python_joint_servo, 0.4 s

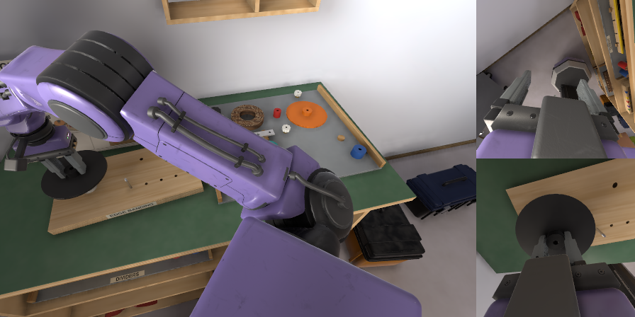R joints 128 -12 -4 64 34 -76 68, 625 -173 916, 0 0 -100, -71 -71 0, 35. L joints 165 -12 -11 120 35 -57 -6, 428 277 950, 0 0 -100, 0 -100 0, 94. Torso joints 674. Base. Head -62 51. Camera 86 -67 1385, 30 -56 -77, -88 -47 0
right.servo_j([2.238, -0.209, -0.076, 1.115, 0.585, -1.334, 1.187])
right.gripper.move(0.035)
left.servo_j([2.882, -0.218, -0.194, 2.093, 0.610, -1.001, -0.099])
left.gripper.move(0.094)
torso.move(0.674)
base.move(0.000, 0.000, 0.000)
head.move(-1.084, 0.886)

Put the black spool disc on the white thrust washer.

right.servo_j([2.221, -0.212, -0.078, 1.121, 0.578, -1.305, 1.175])
right.gripper.move(0.025)
left.servo_j([2.883, -0.218, -0.194, 2.094, 0.610, -1.001, -0.099])
